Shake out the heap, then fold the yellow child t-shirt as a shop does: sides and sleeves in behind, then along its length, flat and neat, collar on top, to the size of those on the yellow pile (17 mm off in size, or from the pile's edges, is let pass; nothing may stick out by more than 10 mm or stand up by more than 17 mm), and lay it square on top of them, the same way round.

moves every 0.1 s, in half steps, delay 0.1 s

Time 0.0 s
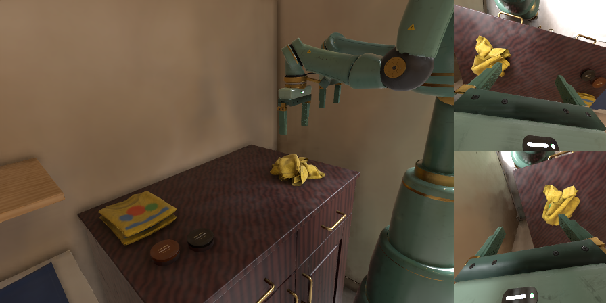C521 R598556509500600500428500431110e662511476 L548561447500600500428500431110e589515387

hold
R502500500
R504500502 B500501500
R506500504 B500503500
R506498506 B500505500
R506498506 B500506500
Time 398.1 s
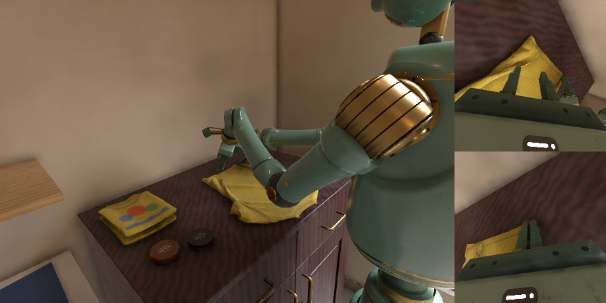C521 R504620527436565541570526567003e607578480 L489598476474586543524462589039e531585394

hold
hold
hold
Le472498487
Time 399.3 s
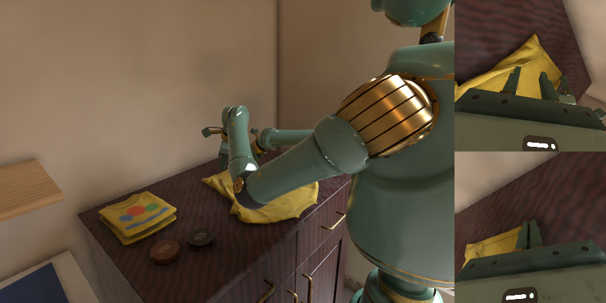C521 R504620527436565541570526567003e607578480 L489598475475587542521462590039e508578384

L505498470498486488500e467480477
L507496454496476482500e479496474
L509496446496470480500e481498472
L507496444493468478500
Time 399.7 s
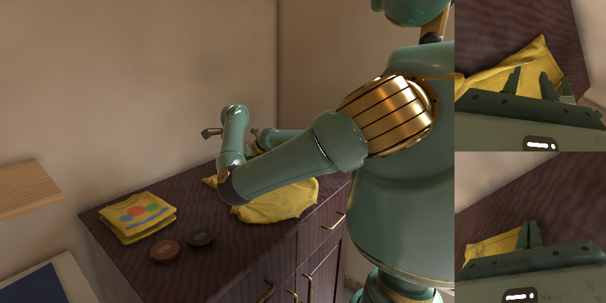C521 R504620527436565541570526567003e607578480 L490597469477589539510462592039e500572379

L509496446493470478500
L509496446494470480500
L509496444494468480500
L509496446494468480500
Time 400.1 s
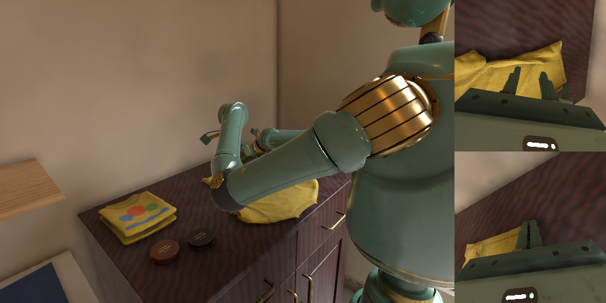C521 R504620527436565541570526567003e607578480 L492597458483593531484466593039e497572373

L511496446493470478500
L511496446493470478500
L509496446494468480500
L509496446494468480500
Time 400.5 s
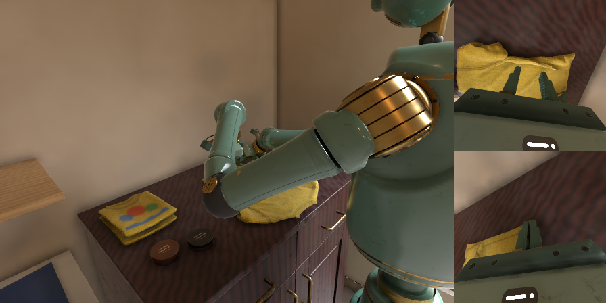C521 R504620527436565541570526567003e607578480 L494596447491596525459474587039e493571366

L511494446494470480500
L509494454496474482500
L505496474e494496480
L502498492498494496500e500502496
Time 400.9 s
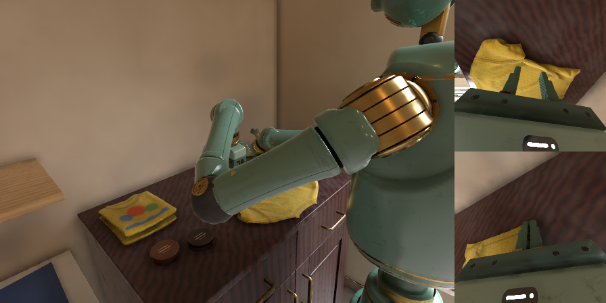C521 R504620527436565541570526567003e607578480 L496595436499598520439483577039e489568358

L502500500
hold
R500496498
R500490496504500498500
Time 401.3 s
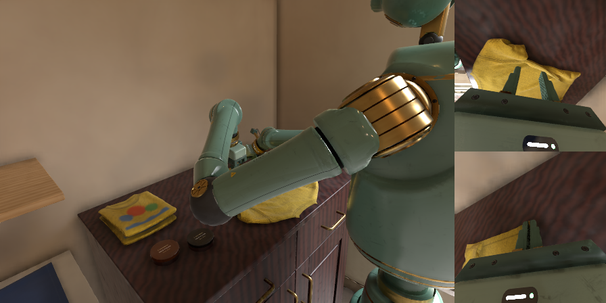C521 R504620528436565541570526567003e607578480 L496595435500598520436485575039e489568357

R500484496506500498500
R498482496506500496500
R496480494506500496500
R492478488508500494500
